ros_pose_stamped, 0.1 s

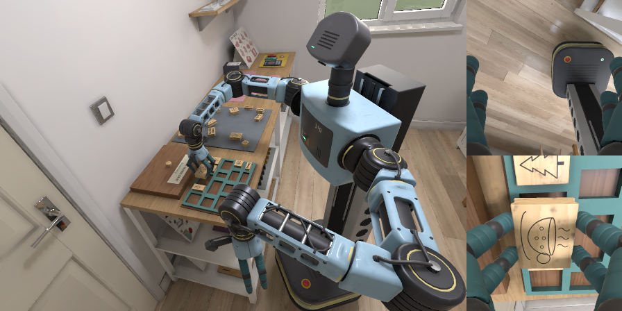R 513 -217 73, -1 0 -100, -83 56 1, 49, tips 18 -32 131, 19 33 131, -19 33 131, -19 -32 131. L 431 287 180, 0 0 -100, 0 -100 0, 112, tips 19 66 131, 19 -66 131, -19 -66 131, -19 66 131. Base. Camera 464 582 777, -9 -77 -64, -97 22 -12
right_pose: {position: {x: 0.5128, y: -0.2171, z: 0.0729}, orientation: {x: 0.471, y: -0.882, z: -0.002, w: 0.006}}
right_gripper: {position: 0.0488}
right_thumb: {thumb_x: 0.0184, thumb_y: -0.0319, thumb_z: 0.1308}
right_index: {index_x: 0.0186, index_y: 0.0331, index_z: 0.1314}
right_middle: {middle_x: -0.0186, middle_y: 0.0330, middle_z: 0.1313}
right_ring: {ring_x: -0.0186, ring_y: -0.0321, ring_z: 0.1310}
left_pose: {position: {x: 0.4314, y: 0.2872, z: 0.1803}, orientation: {x: 1.000, y: 0.000, z: -0.001, w: 0.000}}
left_gripper: {position: 0.1117}
left_thumb: {thumb_x: 0.0186, thumb_y: 0.0661, thumb_z: 0.1310}
left_index: {index_x: 0.0186, index_y: -0.0661, index_z: 0.1310}
left_middle: {middle_x: -0.0186, middle_y: -0.0661, middle_z: 0.1310}
left_ring: {ring_x: -0.0186, ring_y: 0.0661, ring_z: 0.1310}
base: {forward: 0.0000, left: 0.0000, turn_left: 0.000}

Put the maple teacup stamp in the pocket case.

right_pose: {position: {x: 0.5168, y: -0.2116, z: 0.0563}, orientation: {x: 0.479, y: -0.878, z: 0.000, w: 0.003}}
right_gripper: {position: 0.0341}
right_thumb: {thumb_x: 0.0183, thumb_y: -0.0226, thumb_z: 0.1291}
right_index: {index_x: 0.0186, index_y: 0.0176, index_z: 0.1285}
right_middle: {middle_x: -0.0186, middle_y: 0.0177, middle_z: 0.1283}
right_ring: {ring_x: -0.0186, ring_y: -0.0177, ring_z: 0.1282}
left_pose: {position: {x: 0.4312, y: 0.2868, z: 0.1804}, orientation: {x: 1.000, y: 0.000, z: -0.001, w: 0.001}}
base: {forward: 0.0000, left: -0.0001, turn_left: 0.000}
